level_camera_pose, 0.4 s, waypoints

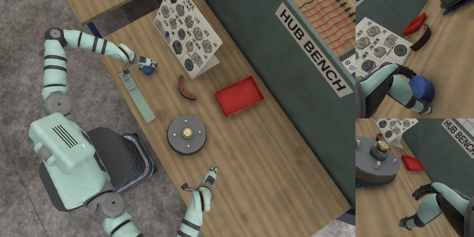R 134 1084 -58, 0 100 0, 63 0 78, 57, tips 13 4 104, 20 73 105, 6 74 106. L -172 1205 519, 0 100 0, -99 0 -11, 72, tips 13 3 104, 20 -82 105, 5 -82 105. Base. Camera 1235, 0 98 19, 100 0 0
R533771236500600500563500578057t500500500i500500500m500500500 L457801380500600500401500489072t500500500i500500500m500500500 B500500500

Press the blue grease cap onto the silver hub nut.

R534771236500600500563500578057t500499500m500501500 L457801380500600500401499488062t500495500i500505500m500505500
